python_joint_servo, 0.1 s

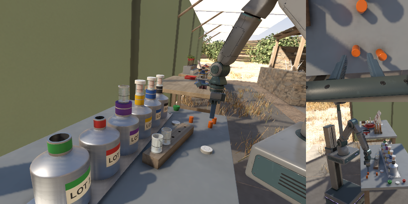R joints 15 36 7 120 -10 25 -37, 486 -74 71, 0 -1 -100, 59 -81 1, 42. Torso joints 518. Base. Camera 16 622 338, 79 -55 -27, -56 -83 6
arm.servo_j([0.266, 0.621, 0.115, 2.093, -0.173, 0.431, -0.641])
arm.gripper.move(0.042)
torso.move(0.518)
base.move(0.000, 0.000, 0.000)

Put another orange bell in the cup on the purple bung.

arm.servo_j([0.251, 0.672, 0.100, 2.097, -0.183, 0.378, -0.628])
